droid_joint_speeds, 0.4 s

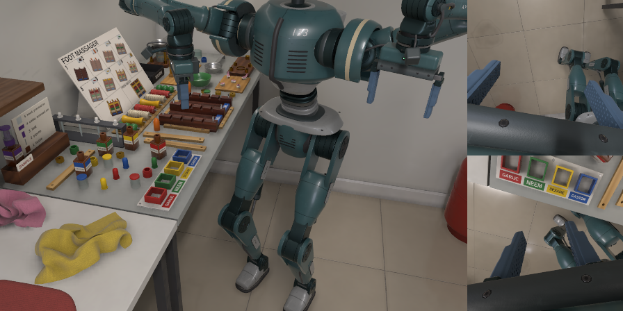R joints 116 40 -101 113 -70 88 -69, 398 -138 274, 1 1 -100, -65 -76 -1, 52. L joints 16 119 5 114 125 -98 24, 305 396 373, 0 0 -100, 0 -100 0, 110. Torso joints 405. Base. Camera 1174 567 753, -70 -48 -53, -57 82 1

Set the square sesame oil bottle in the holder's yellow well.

[-0.03, 0.51, -0.25, 0.26, -0.23, -0.10, 0.53, 0.53, 0.00, 0.00, 0.00, -0.01, 0.00, -0.01, 0.00, 0.00, -0.003, 0.000, 0.000, 0.000]
